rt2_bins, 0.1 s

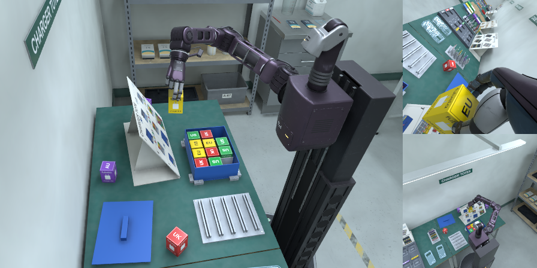R 478 -187 374, 18 0 -98, 15 99 3, 46, tips 12 10 105, 21 68 106, 5 68 105, -9 36 47, -18 35 43. Base. Camera 624 755 998, -20 -74 -65, -98 21 6

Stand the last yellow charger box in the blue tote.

0 128 128 128 128 128 128 156 128 128 128 128 128 128 128 128 128 128 128 128 128 128 128 119 148 128
